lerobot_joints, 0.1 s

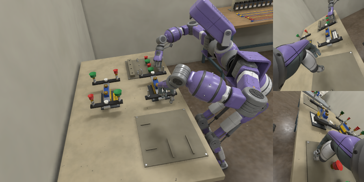R joints 121 93 -96 112 118 -55 -52, 415 -335 23, 2 4 -100, 50 86 5, 16, tips 15 25 125, 16 68 126, 6 43 74, -10 40 66. L joints 135 65 -82 94 119 -79 -35, 506 247 196, 0 0 -100, -38 93 0, 42, tips 15 -18 124, 24 -75 126, 6 -75 125, -10 -40 66. Torso joints 345. Base. Camera 706 982 825, -5 -80 -60, -99 13 -9
{"right_j1.pos": 120.9, "right_j2.pos": 93.3, "right_j3.pos": -96.2, "right_j4.pos": 112.0, "right_j5.pos": 117.8, "right_j6.pos": -55.1, "right_j7.pos": -52.5, "right_grip.pos": 16, "right_thumb_x.pos": 14.8, "right_thumb_y.pos": 24.9, "right_thumb_z.pos": 124.8, "right_index_x.pos": 15.5, "right_index_y.pos": 67.5, "right_index_z.pos": 125.9, "right_middle_x.pos": 5.9, "right_middle_y.pos": 43.4, "right_middle_z.pos": 74.1, "right_ring_x.pos": -9.9, "right_ring_y.pos": 40.3, "right_ring_z.pos": 66.1, "left_j1.pos": 135.3, "left_j2.pos": 65.0, "left_j3.pos": -82.0, "left_j4.pos": 94.3, "left_j5.pos": 118.7, "left_j6.pos": -79.1, "left_j7.pos": -35.3, "left_grip.pos": 44, "left_thumb_x.pos": 15.2, "left_thumb_y.pos": -18.4, "left_thumb_z.pos": 124.4, "left_index_x.pos": 24.2, "left_index_y.pos": -75.3, "left_index_z.pos": 125.6, "left_middle_x.pos": 6.2, "left_middle_y.pos": -75.1, "left_middle_z.pos": 125.3, "left_ring_x.pos": -9.9, "left_ring_y.pos": -40.1, "left_ring_z.pos": 65.7, "t1.pos": 345.2, "forward.pos": 0.0, "left.pos": 0.0, "turn_left.pos": 0.0}

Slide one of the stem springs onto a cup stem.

{"right_j1.pos": 120.9, "right_j2.pos": 93.3, "right_j3.pos": -96.2, "right_j4.pos": 112.0, "right_j5.pos": 117.8, "right_j6.pos": -55.1, "right_j7.pos": -52.4, "right_grip.pos": 5, "right_thumb_x.pos": 14.8, "right_thumb_y.pos": 32.8, "right_thumb_z.pos": 124.8, "right_index_x.pos": 15.5, "right_index_y.pos": 60.3, "right_index_z.pos": 126.0, "right_middle_x.pos": 5.8, "right_middle_y.pos": 43.5, "right_middle_z.pos": 73.5, "right_ring_x.pos": -9.9, "right_ring_y.pos": 40.3, "right_ring_z.pos": 66.2, "left_j1.pos": 135.3, "left_j2.pos": 65.0, "left_j3.pos": -82.0, "left_j4.pos": 94.3, "left_j5.pos": 118.7, "left_j6.pos": -79.1, "left_j7.pos": -35.3, "left_grip.pos": 43, "left_thumb_x.pos": 15.1, "left_thumb_y.pos": -18.6, "left_thumb_z.pos": 124.3, "left_index_x.pos": 24.2, "left_index_y.pos": -75.2, "left_index_z.pos": 125.6, "left_middle_x.pos": 6.1, "left_middle_y.pos": -74.9, "left_middle_z.pos": 125.4, "left_ring_x.pos": -9.9, "left_ring_y.pos": -39.9, "left_ring_z.pos": 65.7, "t1.pos": 345.2, "forward.pos": -0.2, "left.pos": 0.1, "turn_left.pos": 0.0}
